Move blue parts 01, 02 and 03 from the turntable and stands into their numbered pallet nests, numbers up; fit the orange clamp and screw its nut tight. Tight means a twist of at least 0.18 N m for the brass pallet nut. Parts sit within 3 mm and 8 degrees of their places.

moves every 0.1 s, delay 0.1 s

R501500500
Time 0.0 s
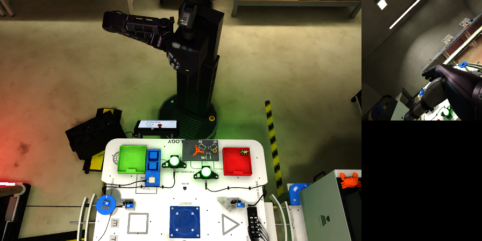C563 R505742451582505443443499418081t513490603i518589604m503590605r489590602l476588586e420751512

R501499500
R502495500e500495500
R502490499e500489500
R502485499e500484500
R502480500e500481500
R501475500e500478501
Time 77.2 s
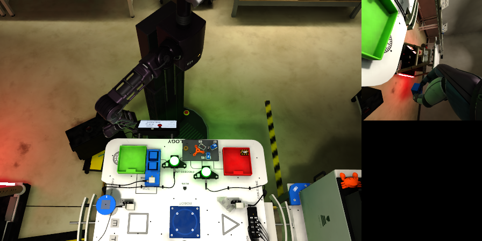C563 R401852417453577544431499427008t513524604i513552605m505538553r492535547l482535543e427755397

R497500511e498504503
hold
hold
hold
hold
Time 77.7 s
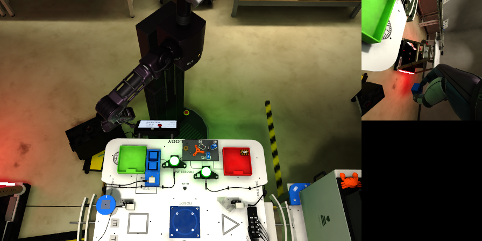C563 R399853423454576546429500429008t513524604i513552605m505538553r492535547l482535543e427757397

hold
R502499499
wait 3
B502501501
B507505503
B514511506
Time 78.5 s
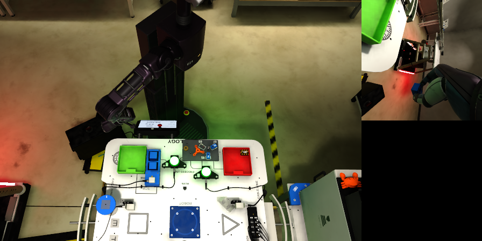C563 R399853423454576546429500429008t513524604i513552605m505538553r492535547l482535543e427756397

B521516508
B528521511
B534527514
B540532517
R502499500 B545535519
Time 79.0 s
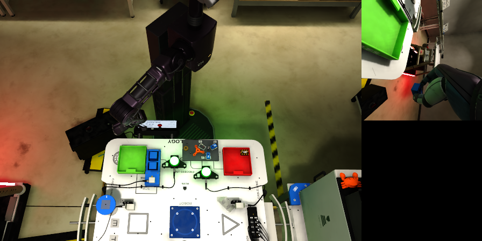C563 R417853417453576544432500427008t513524604i513552605m505538553r492535547l482535543e445756393

B550538521
B552541522
B554543524
B555544524
B557544524
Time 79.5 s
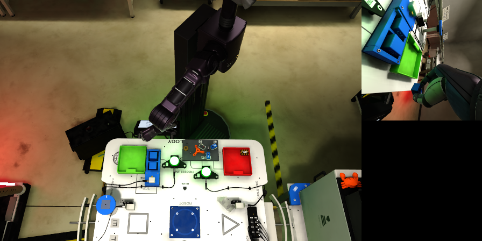C563 R456853408449576540438500422008t513524604i513552605m505538553r492535547l482535543e486756386

B555543523
B553542523
B551540522
B547537520
B543533518
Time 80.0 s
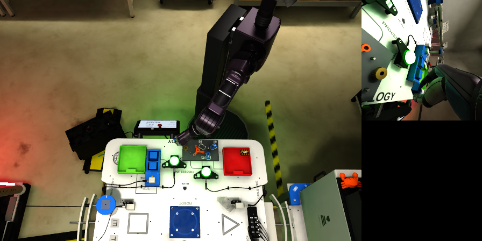C563 R497853402446576536444500417008t513524604i513552605m505538553r492535547l482535543e533756382

B538529516
B532525513
B526521511
B519515508
B512509505
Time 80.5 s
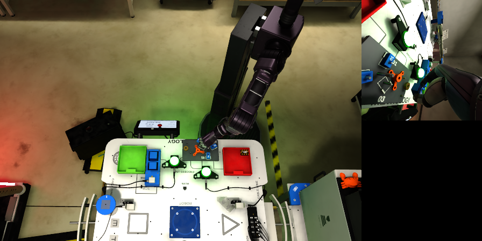C563 R528852399444576533449500414008t513524604i513552605m505538553r492535547l482535543e563756382

hold
hold
hold
hold
hold
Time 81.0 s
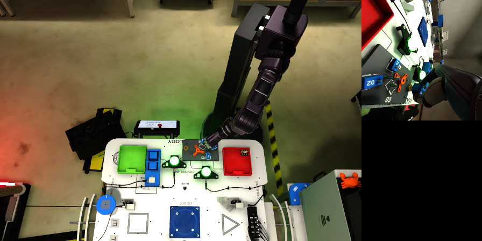C563 R534853399444576532450500413008t513524604i513552605m505538553r492535547l482535543e567756382

hold
hold
hold
hold
R499501499
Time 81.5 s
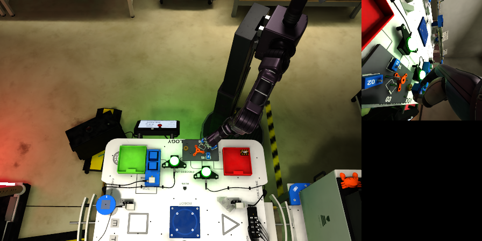C563 R534853399444576532450500413008t513524604i513552605m505538553r492535547l482535543e567756382

R497504497
R497515501
R498526505
R500528505499501500500
R501522502
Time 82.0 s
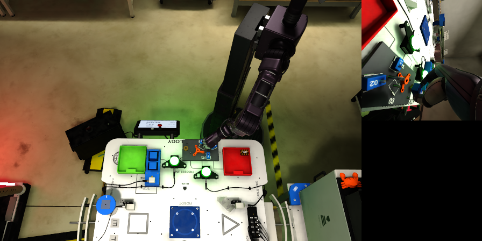C563 R532858399444576532450500413008t513524604i513552605m505538553r492535547l482535543e570762382

R502511501
hold
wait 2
R501500500
hold
hold
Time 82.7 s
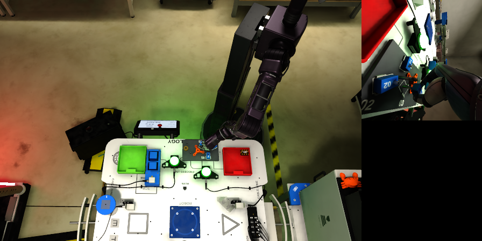C563 R532865400444577532449499414008t513524604i513552605m505538553r492535547l482535543e572768382

R501499501
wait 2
R501501501501500501500
R501504500
R501505500
R501505501
R501503501
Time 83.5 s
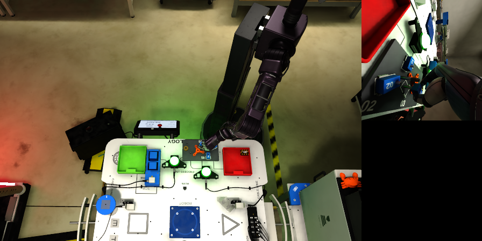C563 R532866400444576533449500414008t513524604i513552605m505538553r492535547l482535543e573770383

hold
R501500500
hold
hold
hold
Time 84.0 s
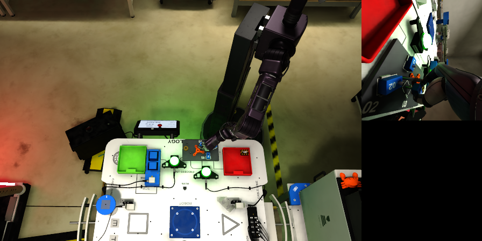C563 R532867400444576533449500414008t513524604i513552605m505538553r492535547l482535543e573771383

R502503501500500501500
R502507501501500501500
R502509500501499501500
R501509501
R501508501
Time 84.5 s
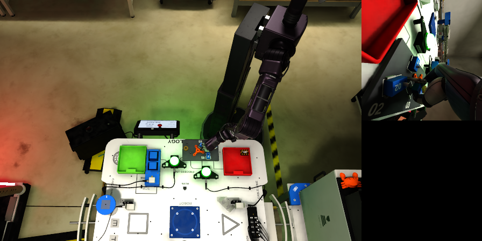C563 R533870399443575533450500413008t513524604i513552605m505538553r492535547l482535543e574773383

R501506501
R501503500
hold
R501500501
hold
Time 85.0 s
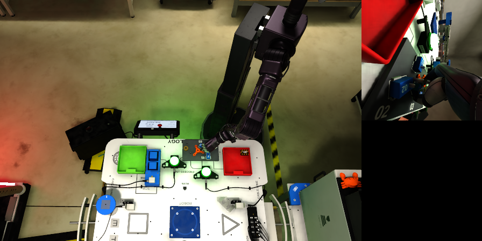C563 R533872399443575533450500413008t513524604i513552605m505538553r492535547l482535543e575776384

hold
Rt500509498i501492498r500501499
Rt500503499i501497499r500501500
Rt500499500i500501500r500499500
R501500500t500497500i500503500r500499500
Rt500495500i500504500
hold
Rt500498500i500504500m500499503r500500502l500499502
Rm500500505r500499503l500499504
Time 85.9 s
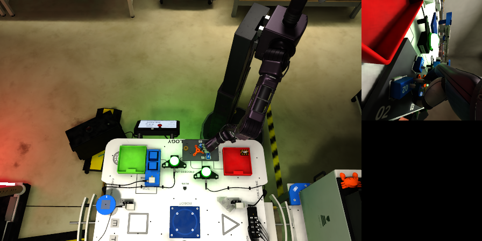C563 R533872399443575533450500413016t512519604i513557605m505538553r492535547l482535543e576776384

R501498501m500500505r500501504
R501492501m500500505r500499505
R499485501500501500500m500499504l500500501
R488477503500505500500m500499503r500499503l500500501
R476474503500510500500m500499502l500500501
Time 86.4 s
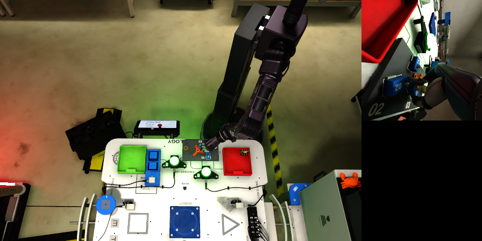C563 R533869400443575533450500413017t512519604i513560605m505537560r492534553l482534547e574773383

R462480500500521500500r500500501l501499503
R458490494499530500500m500500501r500500501
R473497485499533500500l500500501
R494501478499531499500
R516504473498526499500
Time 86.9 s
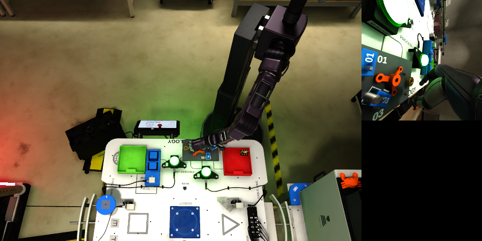C563 R517862398462575554418500442016t512519604i513560605m505536562r492534555l482533550e569764383

R526505473498523499500l501500500
R526506481500516499500
R519506490500510499500
R510504497500505500500
R504501500
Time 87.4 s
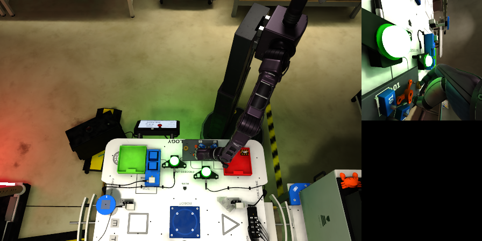C563 R526865388480577561405500468016t512519604i513560605m505536562r492534555l482533550e571765382

hold
hold
hold
R500502502t500498500i500502500
R499505505
R498508508
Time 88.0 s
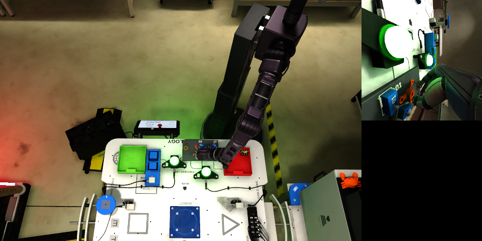C563 R527866388481576562405500470017t512519604i513561605m505536562r492534555l483533550e572766382

R498510510
R498511511
R498509509
R499506506
R500503504
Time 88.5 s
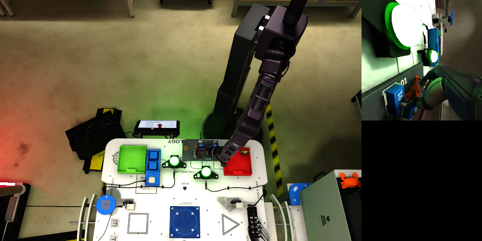C563 R525871392481576562405500470019t512518604i513562605m505536562r492534556l483533550e573772383

hold
hold
R501499501500499500500
hold
hold
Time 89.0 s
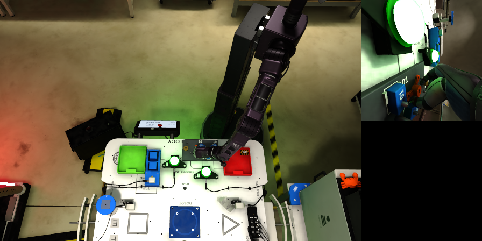C563 R525872393481577561405500470019t512518604i513562605m505536562r492534556l483533550e573773384

hold
Rt501505500i500495500
hold
Rt500504500i500495500
Rt500503500i500495500
Rt500503500i500494500
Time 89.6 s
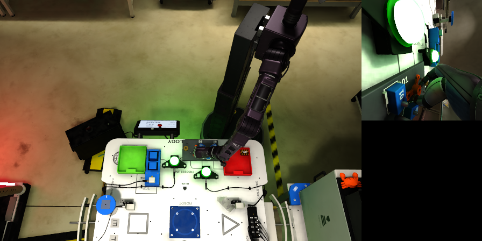C563 R525872393481577561405500469012t513522604i513557606m505536562r492534556l483533550e573772384

Rt500501500i500497499
Rt501506499i501494498m500500499r500500499
Rt501511497i502490497m500500497r500500497l500500498
R501497501t501513497i502489497
R501492501t501513496i501488496m500500497l500500498
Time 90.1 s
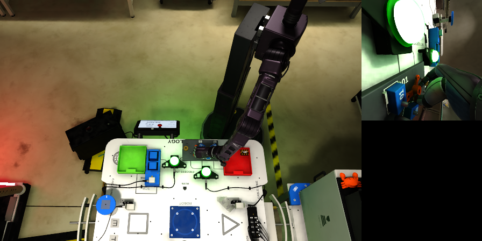C563 R525872393481577561405500469010t513523604i513554605m506537560r492534554l482533548e573772384

R501484501m500500497r500500498l500500498
R501475500i501487496r500500498
R501472501m500500497r500500498l500500498
R501477501t501513496r500500498
R501486501i502487496m500500498r500500498l500501498
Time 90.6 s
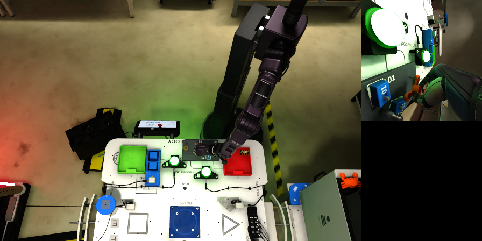C563 R525862393480577561405500469009t513523604i513554605m506537556r492533551l482533546e570763382

Rm500500498r500500498
R501498501
hold
Rm500501499r500501499l500501499
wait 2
R503495501500498500500
R505490502500495500500r499501499
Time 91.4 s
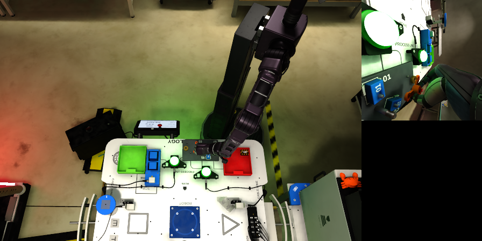C563 R525860393481577561405500469010t513524604i513554605m506538553r492534548l482535543e568759382

R512486503500486501500
R519485505500477501500
R526488506500468500500
R528493507499464499500
R528500507499464499500
